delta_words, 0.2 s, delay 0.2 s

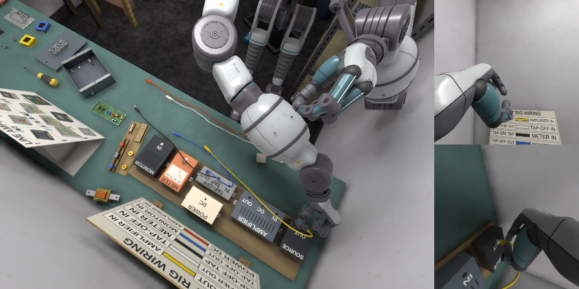R 318 750 -46, -35 69 -63, 93 16 -33, 0, tips 24 44 133, 27 70 135, 9 56 78. L 154 340 179, -71 52 -47, 3 70 72, 5, tips 24 -40 133, 27 -77 135, 8 -54 93. Base. Camera 1650, 2 94 33, 100 -3 0

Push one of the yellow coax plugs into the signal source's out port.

R right 3 down 9 near 8t501505498i501495497m500499500 L right 0 open 1t500501500i500500500m501500500
